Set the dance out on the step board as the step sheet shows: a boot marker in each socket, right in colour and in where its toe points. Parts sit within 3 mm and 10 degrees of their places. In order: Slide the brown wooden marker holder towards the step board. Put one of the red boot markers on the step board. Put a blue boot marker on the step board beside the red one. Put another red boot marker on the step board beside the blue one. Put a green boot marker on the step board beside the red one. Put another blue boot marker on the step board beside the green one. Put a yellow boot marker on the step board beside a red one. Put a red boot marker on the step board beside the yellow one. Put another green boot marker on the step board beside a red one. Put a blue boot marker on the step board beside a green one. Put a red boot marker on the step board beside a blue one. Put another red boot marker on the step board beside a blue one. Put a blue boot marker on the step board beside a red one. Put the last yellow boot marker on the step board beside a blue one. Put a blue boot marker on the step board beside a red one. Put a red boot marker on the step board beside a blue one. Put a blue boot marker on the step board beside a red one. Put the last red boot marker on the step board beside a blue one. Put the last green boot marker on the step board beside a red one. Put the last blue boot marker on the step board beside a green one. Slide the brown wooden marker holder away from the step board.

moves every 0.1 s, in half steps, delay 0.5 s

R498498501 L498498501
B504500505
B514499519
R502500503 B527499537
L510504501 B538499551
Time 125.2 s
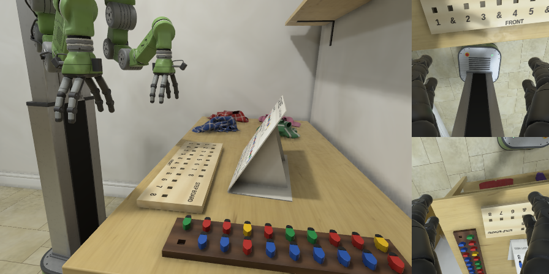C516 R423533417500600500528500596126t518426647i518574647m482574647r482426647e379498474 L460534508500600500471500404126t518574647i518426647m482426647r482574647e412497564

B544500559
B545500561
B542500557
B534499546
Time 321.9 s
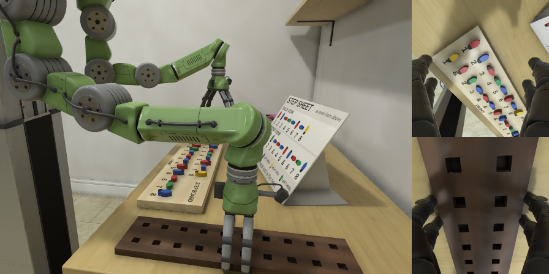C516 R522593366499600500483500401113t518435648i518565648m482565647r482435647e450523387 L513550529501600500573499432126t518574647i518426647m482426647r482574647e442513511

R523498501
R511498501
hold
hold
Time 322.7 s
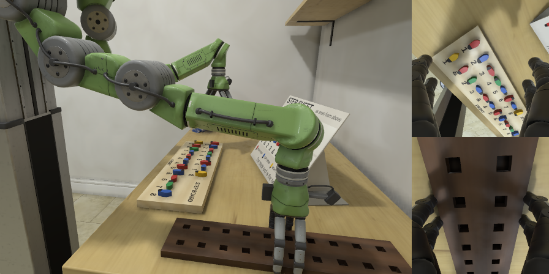C516 R542593365500600500483500401113t518435648i518565648m482565647r482435647e469512384 L513550529500600500573499432126t518574647i518426647m482426647r482574647e442513511

Rt500499500i500501500m500501500r500499500
R497494499t500498500i500501500m500501500r500499500
R497492499t500498500i500502500m500502500r500498500
R496484501t500494500i500505500m500506500r500494500
R496474501r500494500
R496458501i500503500
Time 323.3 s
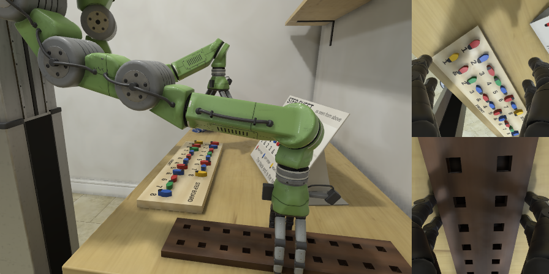C516 R542593365500600500483500401118t518433647i518567647m482567647r482433647e469512384 L513550529500600500573500432126t518574647i518426647m482426647r482574647e442513511

R496444501t500499499i500501499
R486442502
R471442507
R444446516i500501500
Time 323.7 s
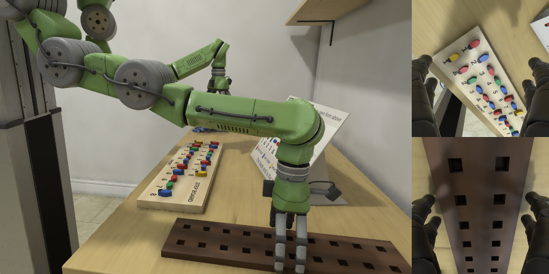C516 R542589365500600500483500401126t518427647i518572647m482573647r482427647e468512384 L513550529500600500573500432126t518574647i518426647m482426647r482574647e442513511

R424452524
R422460525
R435468519
R463482510
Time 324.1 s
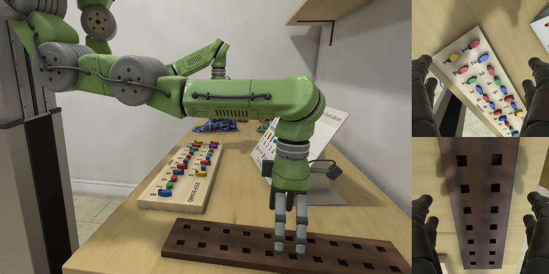C516 R539577366501600500483500401126t518426646i518573647m482574647r482426647e463510386 L513550529500600500573500432126t518574647i518426647m482426647r482574647e442512511

R489496504
hold
hold
hold
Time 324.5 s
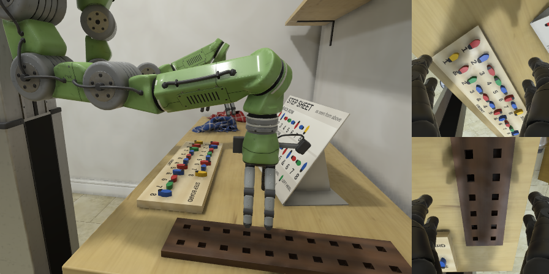C516 R524568371502600500483500401126t518426646i518574647m482574647r482426647e448513390 L513550529500600500573499432126t518574647i518426647m482426647r482574647e442512511

hold
hold
hold
hold
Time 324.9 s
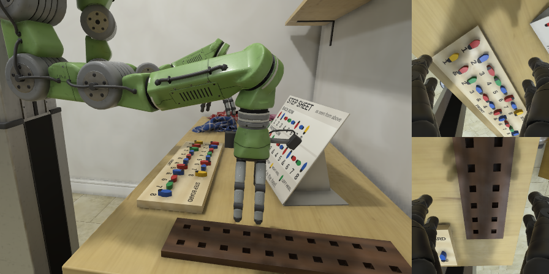C516 R523568371500600500483500401126t518426646i518574647m482574647r482426647e448513390 L513550529500600500573500432126t518574647i518426647m482426647r482574647e442513511

hold
hold
hold
hold
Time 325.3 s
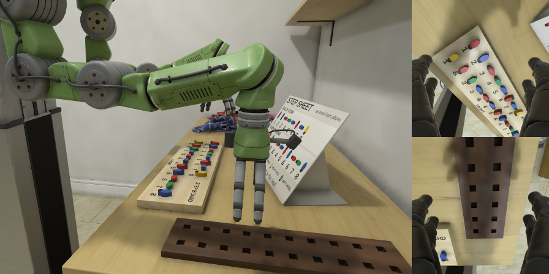C516 R522567371500600500483500401126t518426646i518574647m482574647r482426647e448513390 L513550529501600500573499432126t518574647i518426647m482426647r482574647e442513511

hold
hold
hold
hold
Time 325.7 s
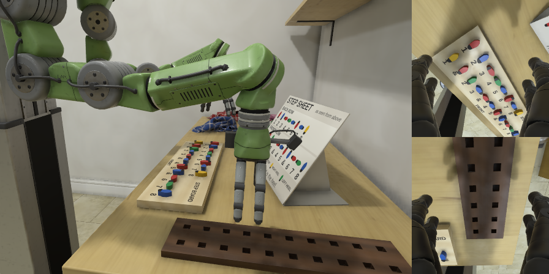C516 R523567371500600500483500401126t518426646i518574647m482574647r482426647e448513390 L513550529500600500573500432126t518574647i518426647m482426647r482574647e442513511

hold
hold
hold
hold
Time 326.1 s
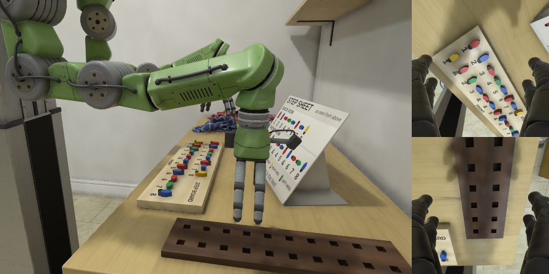C516 R523567371500600500483500401126t518426646i518574647m482574647r482426647e448513390 L513550529500600500573499432126t518574647i518426647m482426647r482574647e442513511

done
